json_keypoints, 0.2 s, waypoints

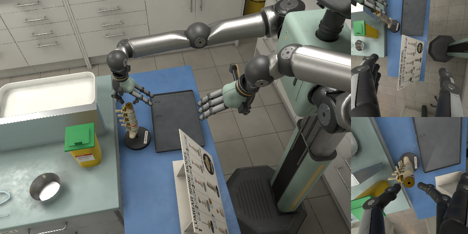R 733 -147 301, -1 -1 -100, -99 17 1, 36, tips 0 -28 145, 23 103 129, 0 25 146, -23 103 129. L 394 147 541, 25 -26 -93, -97 -4 -25, 126, tips 0 76 145, 23 -74 147, 0 -74 147, -23 -74 147. Base. Camera 572 718 1274, -3 -61 -79, -99 10 -4
{"right": {"points": [734.8, -145.7, 420.7, 760.8, -151.5, 300.5, 706.0, -141.9, 301.0], "thumb": [0.0, -27.9, 144.5], "index": [23.0, 102.7, 129.1], "middle": [0.0, 25.4, 146.4], "ring": [-23.0, 102.5, 128.7]}, "left": {"points": [363.2, 177.9, 653.0, 322.9, 144.3, 522.7, 464.2, 150.0, 559.4], "thumb": [0.0, 75.8, 144.9], "index": [23.0, -74.1, 146.5], "middle": [0.0, -74.1, 146.5], "ring": [-23.0, -74.1, 146.5]}, "base": [0.0, 0.0, 0.000]}

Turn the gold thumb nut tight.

{"right": {"points": [734.6, -145.0, 412.6, 760.6, -150.9, 292.4, 705.8, -141.2, 292.9], "thumb": [0.0, -27.8, 144.6], "index": [23.0, 102.7, 129.2], "middle": [0.0, 25.7, 146.1], "ring": [-23.0, 102.6, 128.6]}, "left": {"points": [363.2, 177.9, 653.1, 322.9, 144.4, 522.7, 464.2, 150.1, 559.4]}, "base": [0.1, 0.1, 0.000]}
